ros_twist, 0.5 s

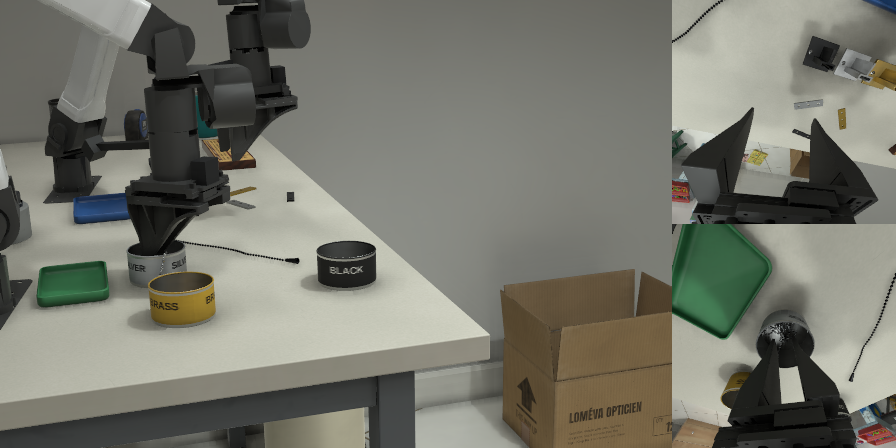R 246 -228 41, 1 1 -100, 50 87 1, 22. L 339 55 104, 4 1 -100, -24 97 0, 75. Camera 371 -1332 363, 9 96 -27, 99 -10 -3

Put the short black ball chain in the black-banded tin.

right_twist: {linear: {x: 0.068, y: 0.077, z: 0.087}, angular: {x: 0.01, y: -0.05, z: -0.07}}
right_gripper: {position: 0.022}
left_twist: {linear: {x: 0.000, y: 0.000, z: 0.000}, angular: {x: 0.00, y: 0.00, z: 0.00}}
left_gripper: {position: 0.075}
